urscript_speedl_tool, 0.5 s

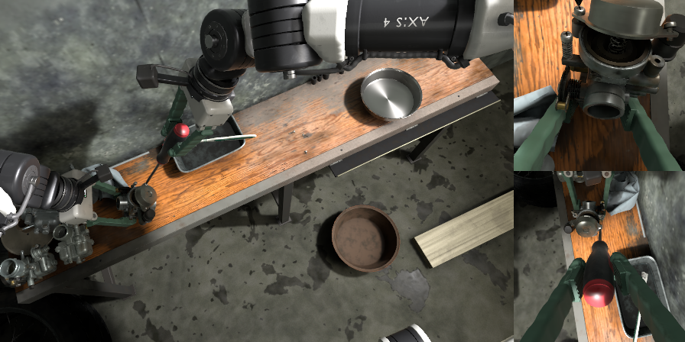R -177 565 286, -54 83 -15, -37 -8 92, 26. L -344 778 217, 34 94 7, 21 0 -98, 42. Camera 805, -5 93 37, 100 5 0

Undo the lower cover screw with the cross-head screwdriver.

speedl(in_tool([0.006, 0.000, -0.001, 0.00, -0.01, 1.95]), a=5) # right
rq_move(254) # right
speedl(in_tool([0.000, 0.000, 0.000, 0.00, 0.00, 0.00]), a=5) # left
rq_move(186) # left
